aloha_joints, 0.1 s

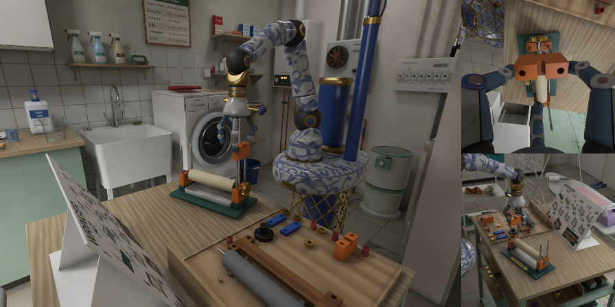R joints 47 12 49 108 -10 63 26, 454 -27 231, 1 0 -100, 94 -35 1, 83, tips 0 -42 146, 45 26 147, -47 27 146. Torso joints 568. Base. Camera 1005 517 444, -66 -69 -30, -72 69 1
[0.822, 0.215, 0.853, 1.890, -0.182, 1.101, 0.456, 0.59, 0.000, -0.042, 0.146, 0.045, 0.026, 0.147, -0.047, 0.027, 0.146, 0.568, 0.000, 0.000, 0.000]

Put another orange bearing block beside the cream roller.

[0.814, 0.228, 0.847, 1.904, -0.193, 1.079, 0.465, 0.48, 0.000, -0.026, 0.143, 0.029, 0.005, 0.143, -0.047, 0.028, 0.146, 0.568, 0.000, 0.000, 0.000]
